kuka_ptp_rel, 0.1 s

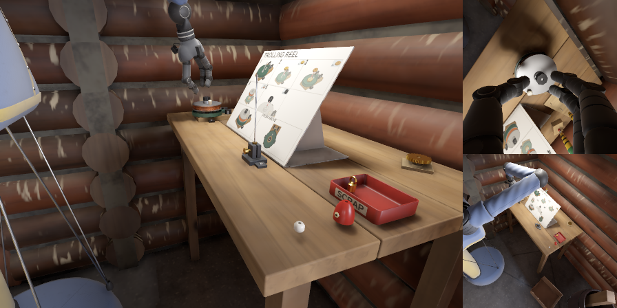R joints 108 8 -105 110 -64 -6 158, 684 207 980, 28 21 -94, 78 52 35, 38, tips 0 -31 176, 15 30 178, -15 30 178. Torso joints 667. Base. Camera 404 -792 1083, 36 86 -36, 92 -38 0

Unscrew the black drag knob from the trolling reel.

PTP_REL {A1 -0.24, A2 -1.66, A3 -0.15, A4 -3.84, A5 -1.82, A6 4.75, A7 -0.67}
GRIP(38.0)
